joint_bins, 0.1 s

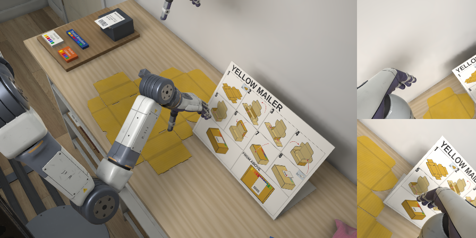R joints 13 20 -14 114 9 -88 20, 527 -233 1034, -3 -6 -100, 100 -4 -3, 96, tips 15 -12 123, 21 106 124, 4 106 125, -13 107 122, -28 104 102. L joints 104 5 -90 77 -112 83 -107, 620 -79 1315, 0 0 -100, -100 0 0, 96, tips 15 12 123, 21 -106 124, 4 -106 125, -13 -107 122, -28 -104 102. Torso joints 899. Base. Camera 72 -798 1907, 38 51 -77, 80 -60 0

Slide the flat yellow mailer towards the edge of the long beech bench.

127 125 131 125 131 124 127 255 128 128 128 128 128 128 128 128 128 128 128 128 128 128 128 128 128 128 128 128 128 128 255 128 128 128 128 128 128 128 128 128 128 128 128 128 128 128 127 128 128 128
